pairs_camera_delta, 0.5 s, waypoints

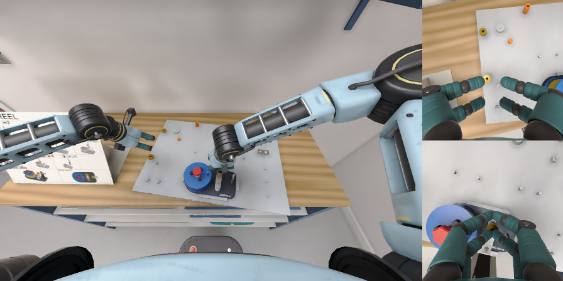R 34 93 546, -3 40 91, 99 -8 7, 0, tips 19 -6 130, 19 7 130, -19 5 130, -19 -7 130. L -264 8 551, 11 24 97, 97 20 -16, 21, tips 19 18 109, 19 -18 109, -19 -19 109, -19 19 109. Base. Head 0 52. Camera 582, 0 -62 -78

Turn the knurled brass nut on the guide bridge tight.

R: position x=+14 y=+10 z=-2 rotation rx=+0.5 ry=+45.2 rz=+56.5 thumb thumb_x=+0 thumb_y=+1 thumb_z=-1 index index_x=+0 index_y=-4 index_z=-1 middle middle_x=+0 middle_y=-3 middle_z=-1 ring ring_x=+0 ring_y=+3 ring_z=-1 | L: position x=+0 y=+0 z=+0 grip=+1 index index_x=+0 index_y=+0 index_z=-1 middle middle_x=+0 middle_y=+0 middle_z=+0 ring ring_x=+0 ring_y=+0 ring_z=+0 | base forward=+0 left=+0 turn_left=+0.0
